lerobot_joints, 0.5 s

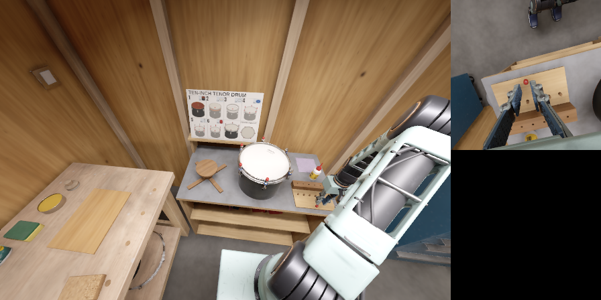R joints 43 51 4 102 -6 28 -35, 407 -313 72, 0 0 -100, 0 100 0, 23. Torso joints 431. Base. Camera 0 144 809, 70 7 -71, 11 -99 0
{"j1.pos": 42.5, "j2.pos": 50.7, "j3.pos": 3.6, "j4.pos": 102.0, "j5.pos": -5.9, "j6.pos": 27.8, "j7.pos": -34.8, "grip.pos": 16, "t1.pos": 431.0, "forward.pos": 0.0, "left.pos": 0.0, "turn_left.pos": 0.0}

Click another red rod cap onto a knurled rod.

{"j1.pos": 42.2, "j2.pos": 53.5, "j3.pos": 3.2, "j4.pos": 101.2, "j5.pos": -6.1, "j6.pos": 25.5, "j7.pos": -34.5, "grip.pos": 16, "t1.pos": 431.0, "forward.pos": 0.0, "left.pos": 0.0, "turn_left.pos": 0.0}
